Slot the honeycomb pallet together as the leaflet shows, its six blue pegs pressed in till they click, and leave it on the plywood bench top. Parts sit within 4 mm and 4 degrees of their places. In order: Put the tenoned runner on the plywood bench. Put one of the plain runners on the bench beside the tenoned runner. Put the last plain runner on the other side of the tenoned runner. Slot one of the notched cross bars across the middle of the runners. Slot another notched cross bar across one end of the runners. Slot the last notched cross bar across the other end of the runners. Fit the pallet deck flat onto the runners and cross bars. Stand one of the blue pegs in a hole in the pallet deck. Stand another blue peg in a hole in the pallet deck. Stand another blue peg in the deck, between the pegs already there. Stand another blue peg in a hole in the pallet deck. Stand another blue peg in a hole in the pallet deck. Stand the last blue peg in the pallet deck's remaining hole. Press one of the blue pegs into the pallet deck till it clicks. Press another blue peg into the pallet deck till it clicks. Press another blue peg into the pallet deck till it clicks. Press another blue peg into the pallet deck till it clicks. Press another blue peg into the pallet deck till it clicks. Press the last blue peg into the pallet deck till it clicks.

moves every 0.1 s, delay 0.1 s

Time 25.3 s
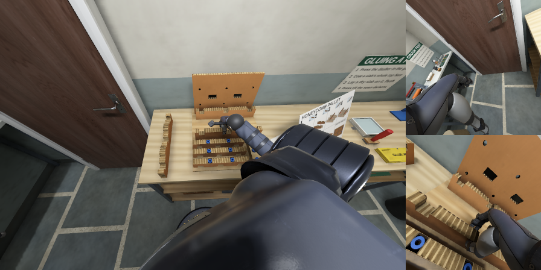C555 R531660371500600500494500600025t515527624i524567625m506567625r490540564l479540557e586617287 L367616235500600500561500421096t515512623i521394624m504394625r487393622l472396602e397532145 E462555

R500490499t502519494i499490497m500489496r500500497
R499480499l501501498
R495471499500498500500t501519495r500500497l501501498
R489464498500496500500
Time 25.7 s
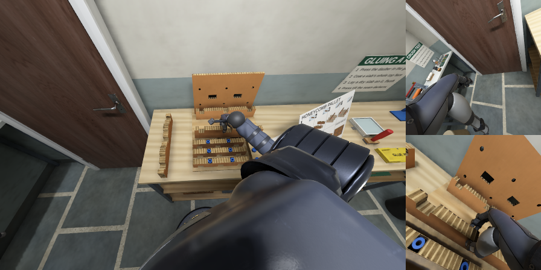C555 R530652371500600500493500600024t515527624i524567625m506566625r491540561l479540555e587616289 L367616235500600500561500421096t515512623i521394624m504394625r487393622l472396602e397532145 E462555

R478462496500491499500r499500497l500500498
R468464493500487499500
R460474492500484500500r500501498l500500498
R456484491500482500500
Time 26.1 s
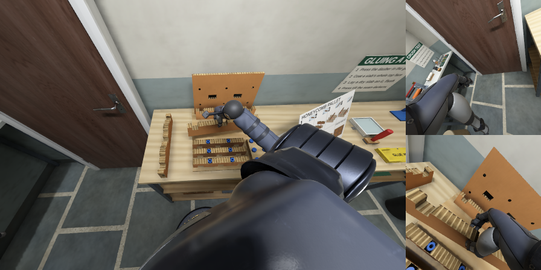C555 R516637368501600500475500597024t515527624i524566625m506566625r490540558l479541553e584615299 L367616235500600500561500421096t515512623i521394624m504394625r487393622l472396602e397532145 E462555

R455490490500482500500
R455494489500482500500r499501499l500501499
R455495490500481500500
R455495490500481501500
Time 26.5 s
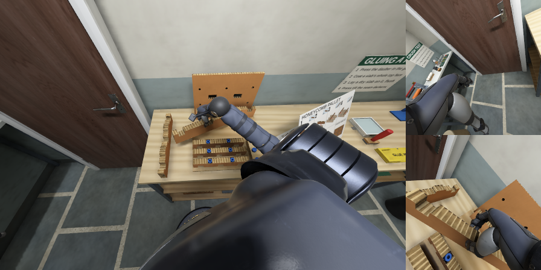C555 R497634363502600501449500586024t515527624i524566625m506566625r490542557l478541551e575616308 L367616235500600500561500421096t515512623i521394624m504394625r487393622l472396602e397532145 E462555

R454496490500482501500r500501499
R454496490501482500500
R455495490501481500500
R455495490500481501500
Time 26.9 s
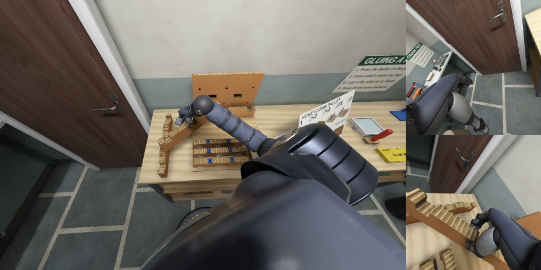C555 R476632359501600502427500568024t515527624i524566625m506566625r490542556l478542551e562616316 L367616235500600500561500421096t515512623i521394624m504394625r487393622l472396602e397532145 E462555

R455495490500482501500
R455495490500482500500
R455496490500482500500
R455496490500482500500
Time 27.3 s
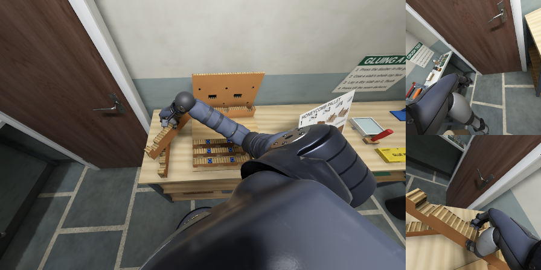C555 R456630355501600502411500545024t515527624i524566625m506566625r490542556l478542551e547614322 L367616235500600500561500421096t515512623i521394624m504394625r487393622l472396602e397532145 E462555

R455495489500482500500
R455495489501481501500
R456500490501481501500
R457506490500482500500
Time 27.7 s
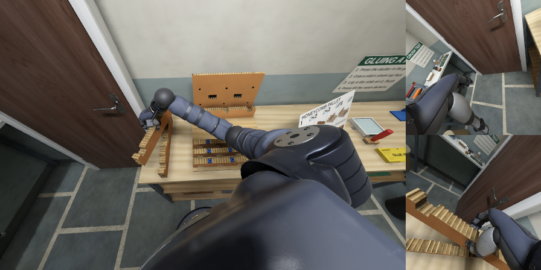C555 R436629350501600503402500518024t515527624i524566625m506566625r490542556l478542551e531610326 L367616235500600500561500421096t515512623i521394624m504394625r487393622l472396602e397532145 E462555

R460519491500484500500
R465532493500486501500
R477541495500491501500
R489542497500496501500
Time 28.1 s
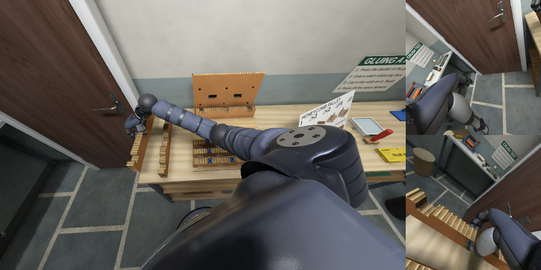C555 R421641347500600503400500497024t515527624i524566625m506566625r490542556l478542551e519608325 L367616235500600500561500421096t515512623i521394624m504394625r487393622l472396602e397532145 E462555

R498538499
R501530500501500500500
R501521500501500500500
R500512500
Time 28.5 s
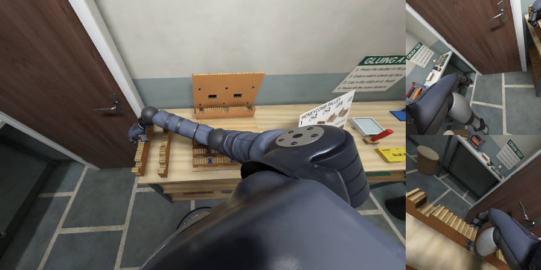C555 R420655347500600503400500495024t515527624i524566625m506566625r490542556l478542551e517611321 L367616235500600500561500421096t515512623i521394624m504394625r487393622l472396602e397532145 E462555

R500506500
hold
hold
hold
hold
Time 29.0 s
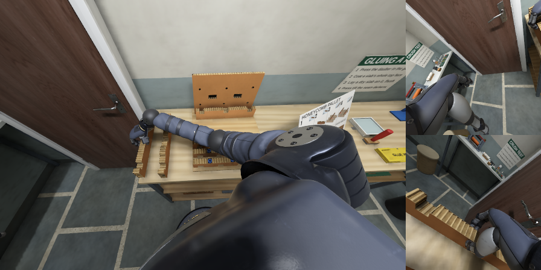C555 R420657347500600503400500495024t515527624i524566625m506566625r490542556l478542551e518611321 L367616235500600500561500421096t515512623i521394624m504394625r487393622l472396602e397532145 E462555

R500507500
R500514499500500499500
R501513499
R500508500
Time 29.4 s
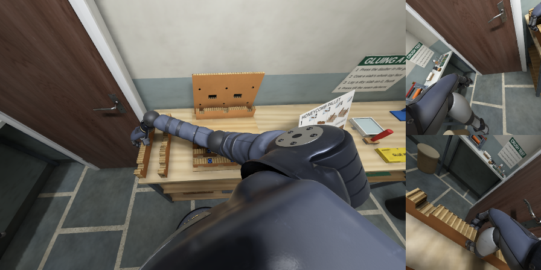C555 R420661347501600503400501495024t515527624i524566625m506566625r490542556l478542551e517611320 L367616235500600500561500421096t515512623i521394624m504394625r487393622l472396602e397532145 E462555

R500504500
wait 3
Rt501515496i499493499m500492498
Rt500505499i500498500m500497499
Rt500499500i500501500m500501500
Rt500498500i500502500m500502500
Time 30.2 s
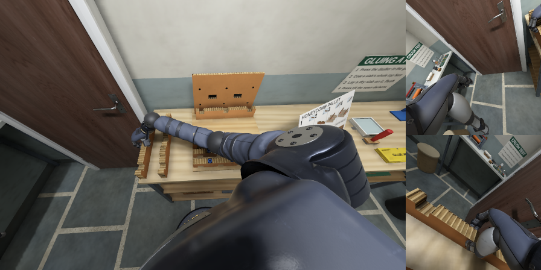C555 R420662347501600503400501495026t515526624i524567625m507567626r490542556l478542551e517611320 L367616235500600500561500421096t515512623i521394624m504394625r487393622l472396602e397532145 E462555

Rt500497500i500503500m500503500
Rt500496500i500504500m500504500
Rt500495500i500505500m500506500r500500503l500500503
Rr500499504l500499503
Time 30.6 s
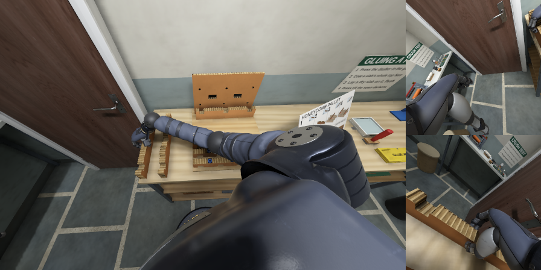C555 R420662347501600503400501495034t515522624i524571625m507571626r490542556l478542551e517612320 L367616235500600500561500421096t515512623i521394624m504394625r487393622l472396602e397532145 E462555

Rr500498507l501498506
Rr500499504l500499503
R500498500r500500503l500500503
R501489500r500500502l500500502
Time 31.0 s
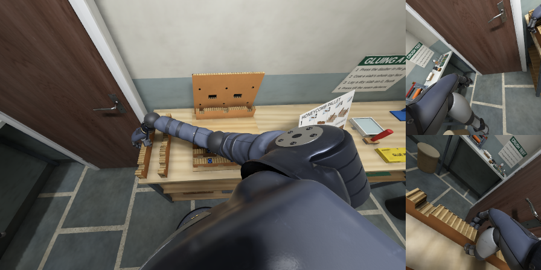C555 R420662347501600503400501495040t515519624i524574625m507575626r490541563l478540556e517611320 L367616235500600500561500421096t515512623i521394624m504394625r487393622l472396602e397532145 E462555

R504478502500501500500r500499503
R514472508501505501500r500500502
R526472514502510502500r500500502l501500501
R537482520502514503500r500500501
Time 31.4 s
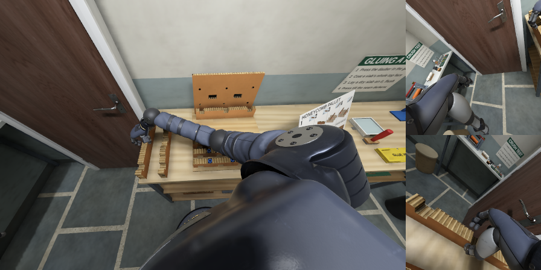C555 R424652349500600505400500501040t515519624i524574625m507575626r490540565l478540558e525612322 L367616235500600500561500421096t515512623i521394624m504394625r487393622l472396602e397532145 E462555

R543493524503517504500l500499501
R546499526503518504500
R545499526503518504500
R545499526503518504500
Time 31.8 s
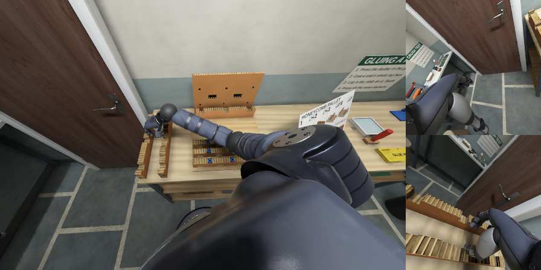C555 R443649360496599509404493526040t515519624i524574625m507575626r490540566l478539560e543616320 L367616235500600500561500421096t515512623i521394624m504394625r487393622l472396602e397532145 E462555

R545500526503518503500
R545499525503517503500
R545499525503517504500
R545499526503518504500
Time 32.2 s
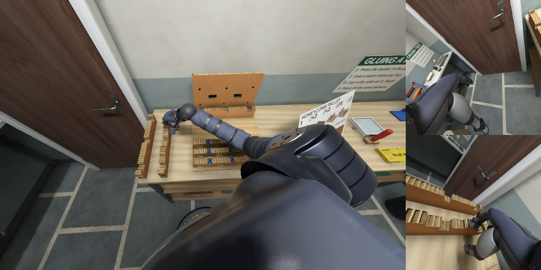C555 R463648371493599515415486551040t515519624i524574625m507575626r490540566l478539560e559617315 L367616235500600500561500421096t515512623i521394624m504394625r487393622l472396602e397532145 E462555

R545499526503518504500
R544499525504518504500
R544500525504518503500
R545500525503518503500
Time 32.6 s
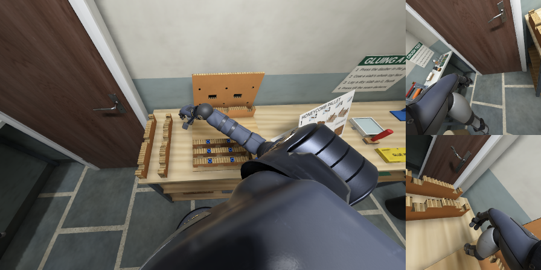C555 R483648383492597522433478571040t515519624i524574625m507575626r490540566l478539560e569618309 L367616235500600500561500421096t515512623i521394624m504394625r487393622l472396602e397532145 E462555

R545499525503518504500
R545499525503518504500
R544499525503518503500
R544499526503518503500
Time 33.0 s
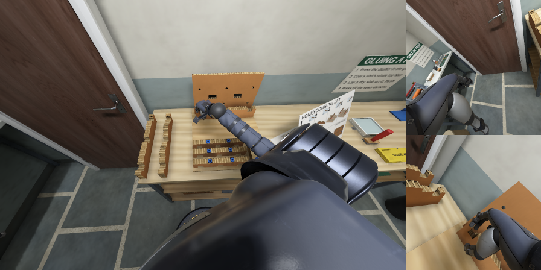C555 R503647394493596529456471585040t515519624i524574625m507575626r490540566l478539560e573619303 L367616235500600500561500421096t515512623i521394624m504394625r487393622l472396602e397532145 E462555

R544500526504517504500
R542500524504517503500
R538500521503516503500
R531502518502513503500
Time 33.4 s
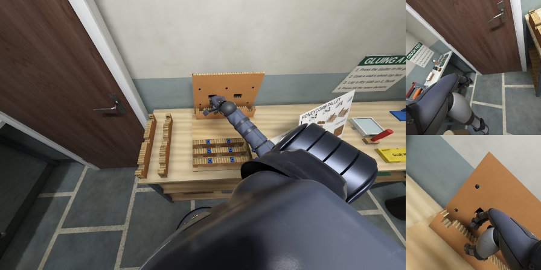C555 R522647405496594535482465592040t515519624i524574625m507575626r490540566l478539560e572621299 L367616235500600500561500421096t515512623i521394624m504394625r487393622l472396602e397532145 E462555

R524506514502510502500
R514507508
R505507503501502500500
R502505501
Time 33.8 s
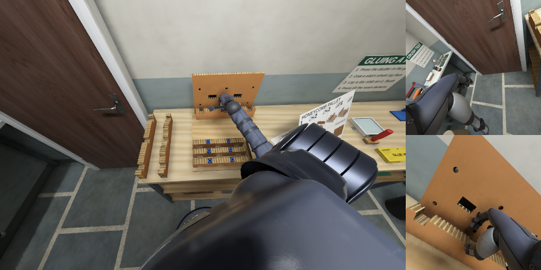C555 R531649411497593537494463593040t515519624i524574625m507575626r490540566l478539560e571622299 L367616235500600500561500421096t515512623i521394624m504394625r487393622l472396602e397532145 E462555

hold
hold
R499507503
R498514506
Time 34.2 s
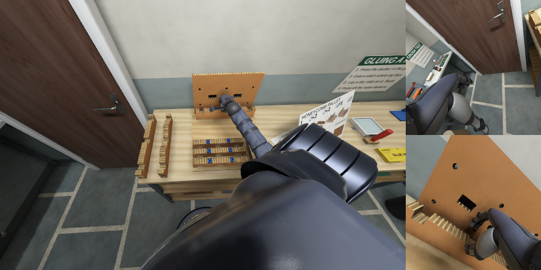C555 R531650411498593538494462592040t515519624i524574625m507575626r490540566l478539560e570622299 L367616235500600500561500421096t515512623i521394624m504394625r487393622l472396602e397532145 E462555

R499516505
R500515503
R500514502
R500513501
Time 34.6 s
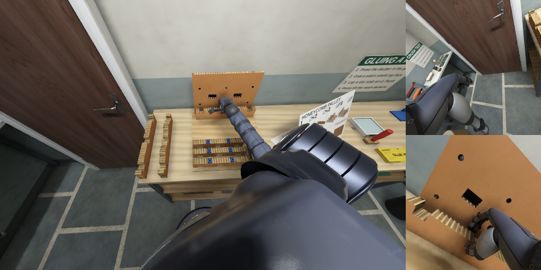C555 R531657413498593538494462592039t515519624i524574625m507573625r490540566l478539560e567623299 L367616235500600500561500421096t515512623i521394624m504394625r487393622l472396602e397532145 E462555

R500511500
R500509501m499501500
Rm499501500
hold
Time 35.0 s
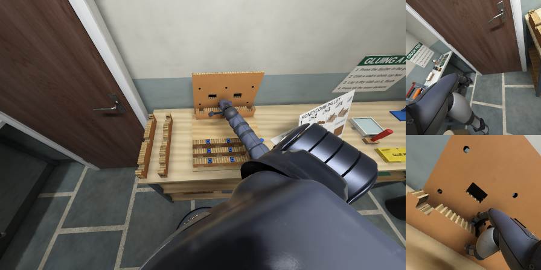C555 R531661413498593538494462592039t515519624i524574625m506573625r490540566l478539560e566624299 L367616235500600500561500421096t515512623i521394624m504394625r487393622l472396602e397532145 E462555

Rm500502500
Rm500503500
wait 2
Rt500504500i500496500m501497500
Rt500510500i500495500m501496500
Rt500505500i500495500m500496500
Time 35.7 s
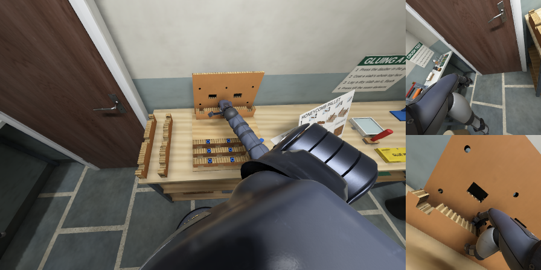C555 R531661413498593538494462592036t515521624i524572625m506572625r490540566l478539560e566624299 L367616235500600500561500421096t515512623i521394624m504394625r487393622l472396602e397532145 E462555

Rt500504500i500495500m500496500
Rt500503499i499498499m500498499
Rt501512497i499495498m500496498r500500497l501501498
Rt502520495i499492498m499493498
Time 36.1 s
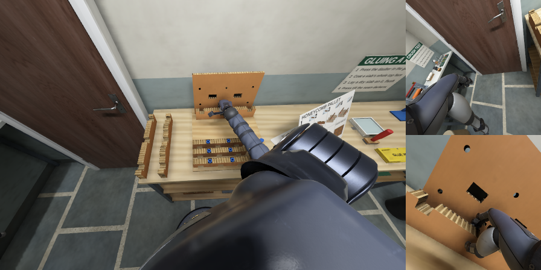C555 R531661413498593538494462592030t515524624i524569625m507569625r490540566l478539560e566623299 L367616235500600500561500421096t515512623i521394624m504394625r487393622l472396602e397532145 E462555

Rt502520494i499491498m499492497r500500497l501501497
R500499500i499490498m500491498r500500497
R500490500r500500497l500500498
R500478500r500500497l500500498
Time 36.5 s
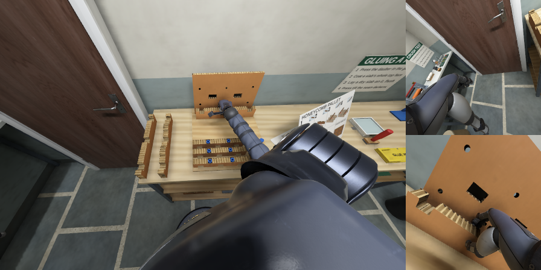C555 R531661413498593537494463593027t515527624i524568625m506569625r490540562l479540556e566623299 L367616235500600500561500421096t515512623i521394624m504394625r487393622l472396602e397532145 E462555

R500466499t502519495m499491497r500500497l500500498
R500459495500499500500
R499461482499495499500r500501497l500501498
R496469467499490499500
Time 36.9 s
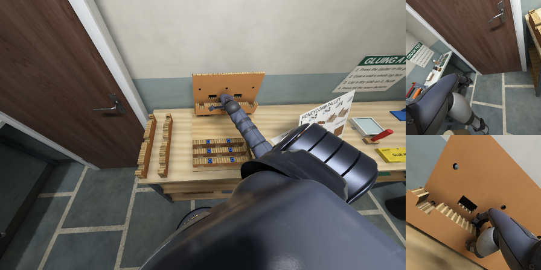C555 R531646411497593538493462592027t515526624i524568625m506568625r490540559l479540554e573621299 L367616235500600500561500421096t515512623i521394624m504394625r487393622l472396602e397532145 E462555

R494483455499485498500
R493496448498483498500m500492497r499501499l500501498
R490502449498482498500
R487502452498481498500
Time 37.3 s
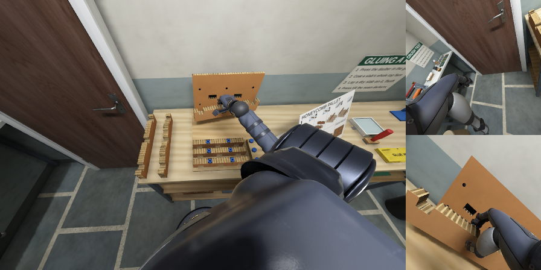C555 R527640391492594534471465589027t515526624i524568625m506568625r490541557l478542552e588616289 L367616235500600500561500421096t515512623i521394624m504394625r487393622l472396602e397532145 E462555

R484503457498480498500r500501499
R483504461498480498500
R481503465498481498500e525476504
R479502469498481498500
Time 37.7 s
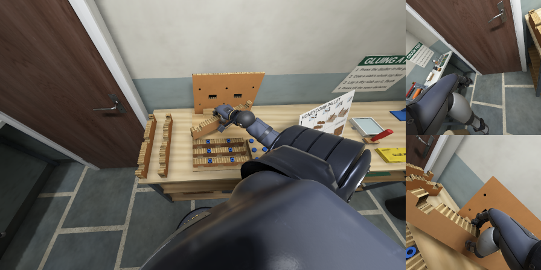C555 R520641372486595529445468578027t515526624i524568625m506568625r490542556l478542551e600606286 L367616235500600500561500421096t515512623i521394624m504394625r487393622l472396602e397532145 E462555

R477503473498481499500
R475503477498481499500
R474502480498481498500
R472501483498481498500
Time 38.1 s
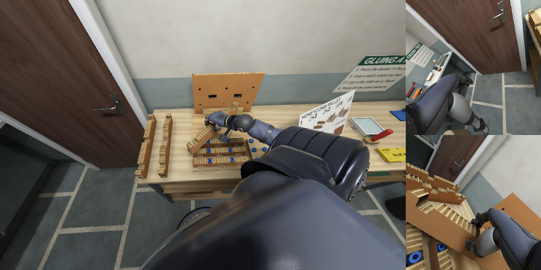C555 R509642360482596522424472559027t515526624i524568625m506568625r490542556l478542551e605597296 L367616235500600500561500421096t515512623i521394624m504394625r487393622l472396602e397532145 E462555

R471502486499481498500
R470502489499481498500
R469502491498481498500
R468501494498481498500
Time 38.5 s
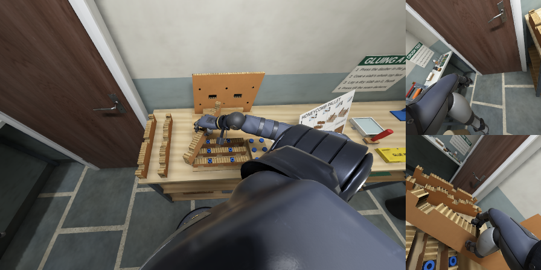C555 R496643354480597514410476535027t515526624i524568625m506568625r490542556l478542551e600591312 L367616235500600500561500421096t515512623i521394624m504394625r487393622l472396602e397532145 E462555

R468501494498481499500
R467503494498482499500
R468509494499482498500t501520494r500501500
R471516494499484498500
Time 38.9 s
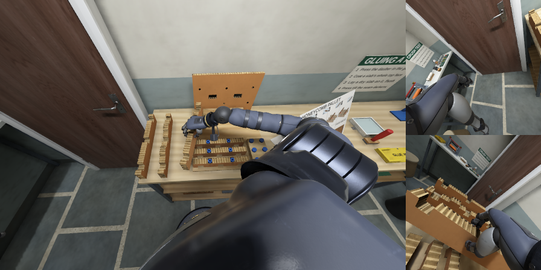C555 R482645351480598506403480509027t515526624i524568625m506568625r490542556l478542551e588595323 L367616235500600500561500421096t515512623i521394624m504394625r487393622l472396602e397532145 E462555

R481522496499489499500
R490524498500494500500
R497519499
R500512499
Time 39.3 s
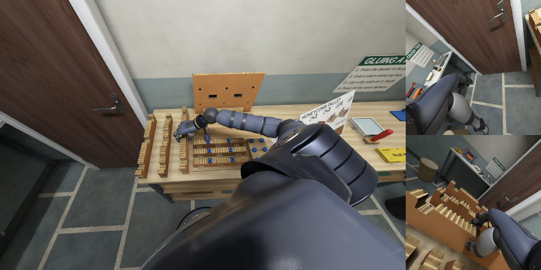C555 R475654349481598502402481495027t514526624i524568625m506568625r490543556l478542551e581601323 L367616235500600500561500421096t515512623i521394624m504394625r487393622l472396602e397532145 E462555

R501506500
hold
hold
R500500500
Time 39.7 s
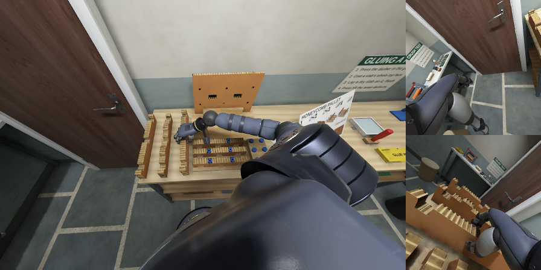C555 R475657349481598502402481495027t514526624i524568625m506568625r490543556l478542551e580601323 L367616235500600500561500421096t515512623i521394624m504394625r487393622l472396602e397532145 E462555

hold
hold
R501503500499500503500
R501506500499500506500
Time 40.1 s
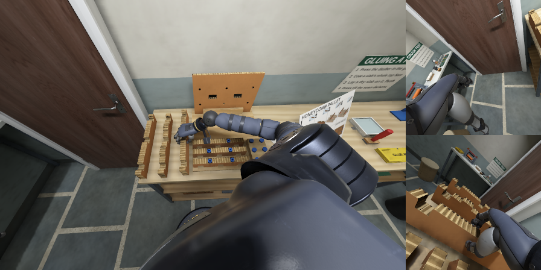C555 R475657349479598502402479495027t514526624i524568625m506568625r490543556l478542551e581602323 L367616235500600500561500421096t515512623i521394624m504394625r487393622l472396602e397532145 E462555

R502508500499500507500
R502509500499501507500
R502509501499501506500
R502509501500501504500
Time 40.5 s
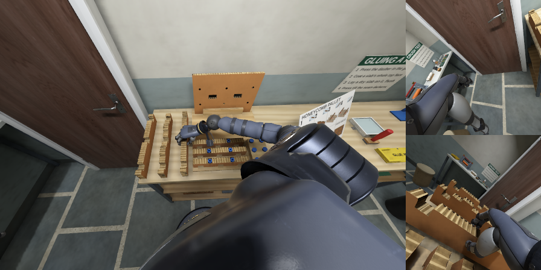C555 R475661349469595501405469497027t514526624i524568625m506568625r490543556l478542551e582604319 L367616235500600500561500421096t515512623i521394624m504394625r487393622l472396602e397532145 E462555

R501508500
R500506499
hold
hold
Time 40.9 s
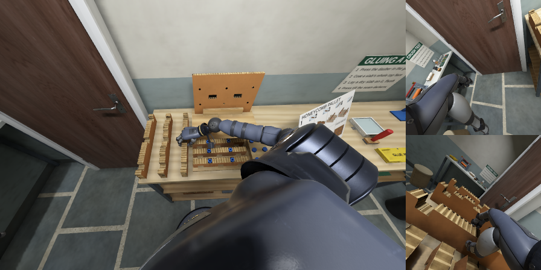C555 R475663349468595501405468497027t514526624i524568625m506568625r490543556l478542551e582605318 L367616235500600500561500421096t515512623i521394624m504394625r487393622l472396602e397532145 E462555

R500500500
hold
Rt501515496i499493499m500494498
Rt500505499i500498500m500498500
Rt500499500i500501500m500501500
Rt500498500i500502500m500502500
Rt500497500i500503500m500503500
Rt500496500i500504500m500504500
Rt500496500r500498503l500498504
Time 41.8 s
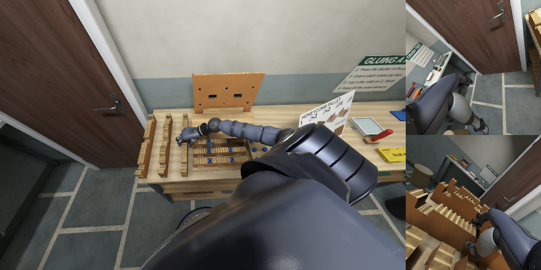C555 R475663349468595501405468497034t514522624i524572625m507572625r490543556l478542551e582605318 L367616235500600500561500421096t515512623i521394624m504394625r487393622l472396602e397532145 E462555

Rr500499503l500499503
Rt501498500i500501500r500498507l501498506
Rr500500504l501500503
R500498500r500500504l500500503
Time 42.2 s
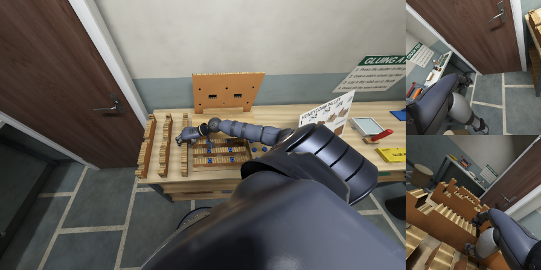C555 R475663349468595501405468497039t515519624i524574625m507574625r490541562l479540556e582605318 L367616235500600500561500421096t515512623i521394624m504394625r487393622l472396602e397532145 E462555

R502489500499502500500r500500502l500500502
R505479501499505499500r500500502
R510478502498511498500
R513481502497515498500r500499501l501500501
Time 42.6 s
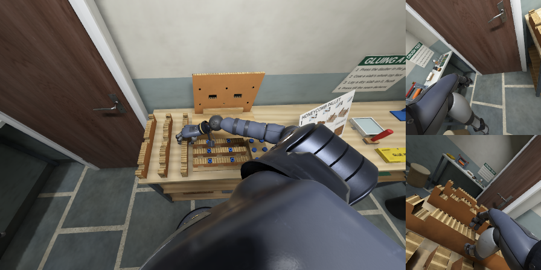C555 R478656350470595502405470506040t515519624i524574625m507574625r490541565l478540558e586600319 L367616235500600500561500421096t515512623i521394624m504394625r487393622l472396602e397532145 E462555

R515486501497517498500r500499501
R515490501497518497500l500499501
R515494502497519497500r500500501
R515497502497519497500e505517471
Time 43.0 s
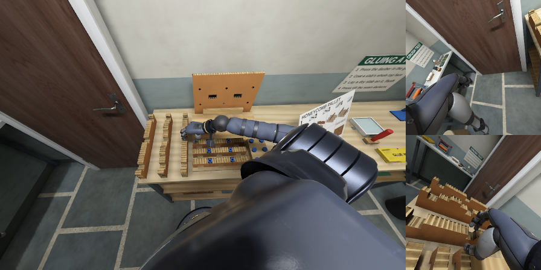C555 R485652350474597505409474532040t515519624i524574625m507574625r490540566l478539560e593600313 L367616235500600500561500421096t515512623i521394624m504394625r487393622l472396602e397532145 E462555

R515499502497519497500
R515499503497519496500
R516500503497519496500
R516500503497519497500
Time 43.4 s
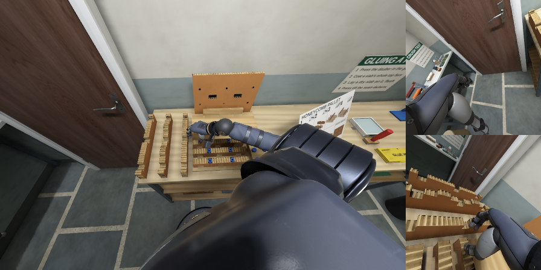C555 R492651352481598507421481558040t515519624i524574625m507574625r490540566l478539560e593608300 L367616235500600500561500421096t515512623i521394624m504394625r487393622l472396602e397532145 E462555

R515501502497518497500
R515501502497518497500
R515500502497518496500
R515500502497518496500
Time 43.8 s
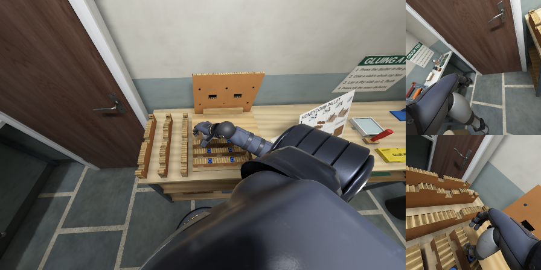C555 R499652353488599507440487579040t515519624i524574625m507574625r490540566l478539560e589615290 L367616235500600500561500421096t515512623i521394624m504394625r487393622l472396602e397532145 E462555

R515501503497519497500
R515501503497519497500
R515501503497518496500
R515502503497518496500
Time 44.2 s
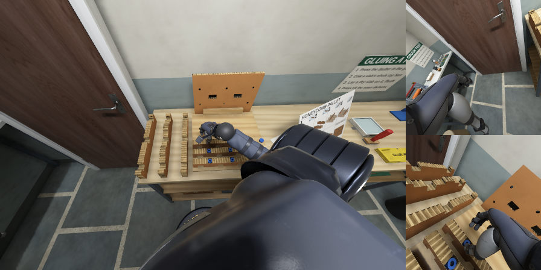C555 R506652354494600504465494593040t515519624i524574625m507574625r490540566l478539560e583620284 L367616235500600500561500421096t515512623i521394624m504394625r487393622l472396602e397532145 E462555

R514502503497517497500
R513503502497516497500
R511504502498513497500
R509505502498510498500
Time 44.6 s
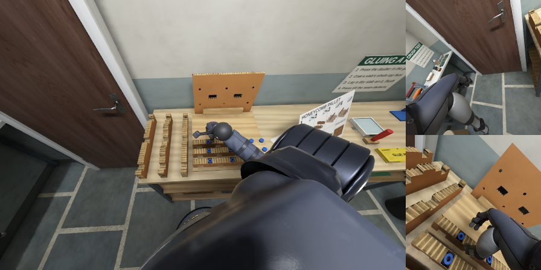C555 R512653355499600501488499599040t515519624i524574625m507574625r490540566l478539560e578623280 L367616235500600500561500421096t515512623i521394624m504394625r487393622l472396602e397532145 E462555

R506505501499507499500
R502506500500503499500
R501504500500501499500
R501502500
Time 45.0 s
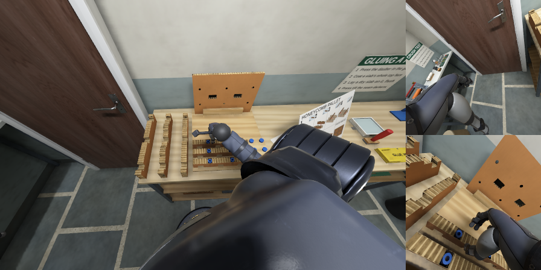C555 R514655355500600500495500600040t515519624i524574625m507574625r490540566l478539560e576624279 L367616235500600500561500421096t515512623i521394624m504394625r487393622l472396602e397532145 E462555

hold
hold
hold
R500507500
R500515501
